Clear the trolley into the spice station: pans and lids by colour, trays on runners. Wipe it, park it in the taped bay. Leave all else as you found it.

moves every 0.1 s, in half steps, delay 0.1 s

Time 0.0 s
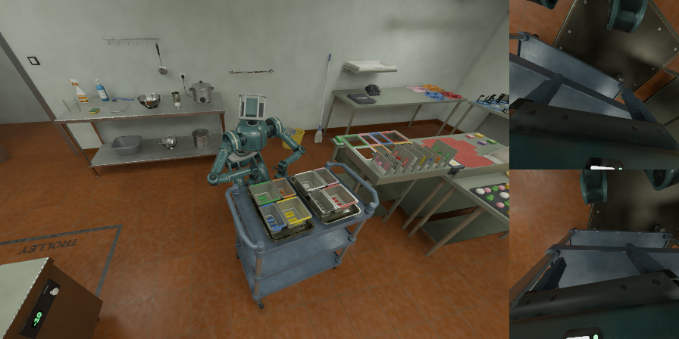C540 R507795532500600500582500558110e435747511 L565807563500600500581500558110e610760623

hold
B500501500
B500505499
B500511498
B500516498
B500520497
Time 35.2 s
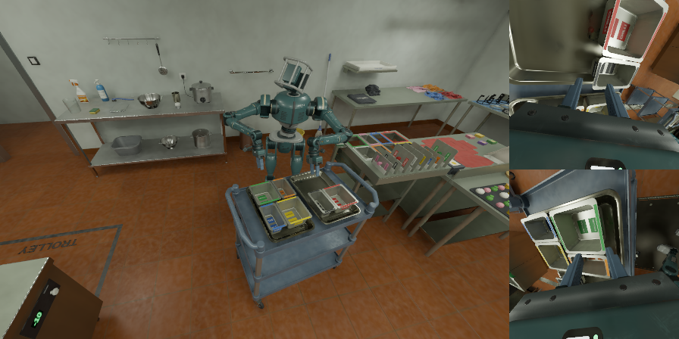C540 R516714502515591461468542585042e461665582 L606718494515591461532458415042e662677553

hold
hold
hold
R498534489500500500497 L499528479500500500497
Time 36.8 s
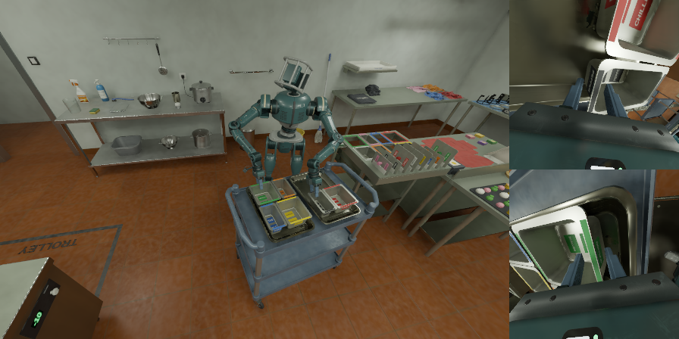C540 R516748491515591460468542585039e471679575 L607747476515591460531458415039e650688553

R500500500500500500461 L500500500500500500461
hold
R500500500
hold
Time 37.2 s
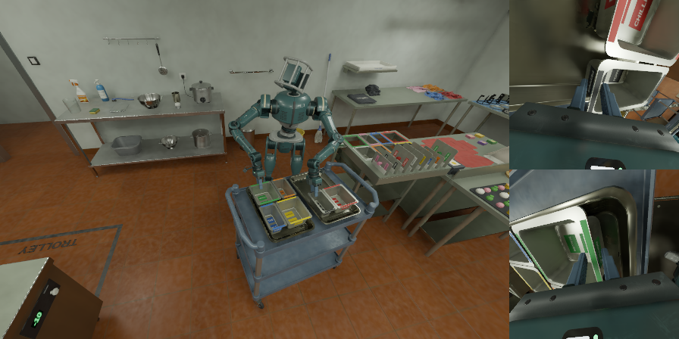C540 R516748491515591460468542585022e471679575 L607747476515591460531458415021e650688553

hold
hold
R500498500 L498498501
R498486501 L498488501
R499474503 L499476503
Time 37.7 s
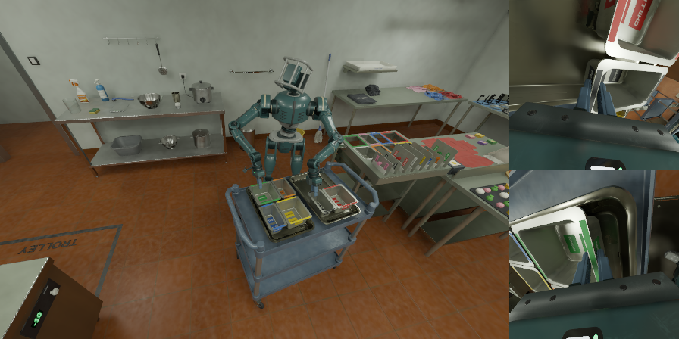C540 R516748491515591460468542585013e470679575 L607747476515591460531458415013e650688553

R498470504 L499470503
R499464503 L498466504
R499438506 L498438504
R497412507 L497410507e514458489
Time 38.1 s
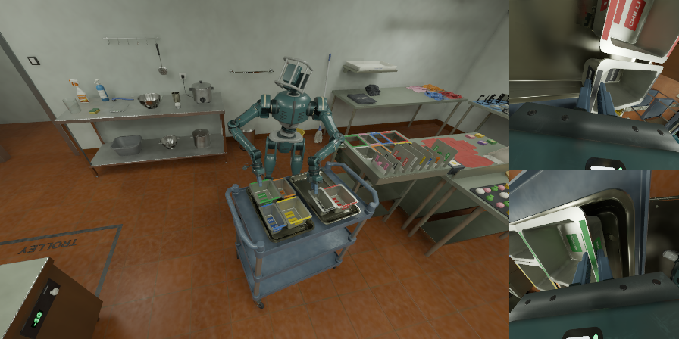C540 R515741492515591461468541585013e468675576 L607739477514591461531459415013e652684552

R497402507 L498400508e515454490
R501406509 L502402506e512458492
R521416518499506498500 L512406500500508500500e518456495
R545434526500514500500 L524408496500516500500
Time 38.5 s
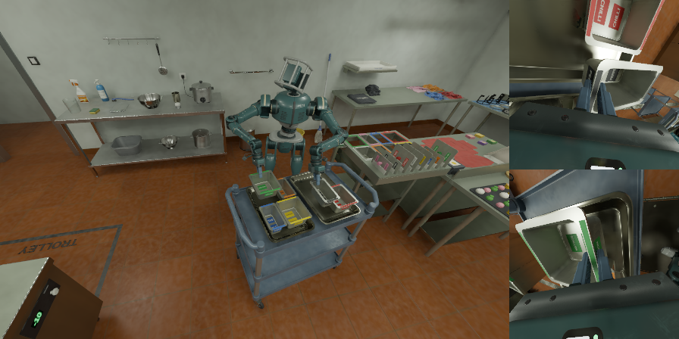C540 R516720494515591461469542585013e466667577 L607718478514591461531458414013e656674550

R567456533500518500500 L540412491500524500500
R582476538500522500500 L552418485502532499500
R584486538500522500500e534488468 L557422485502534499500
R583486540502522499500e543484463 L555424486502532499500
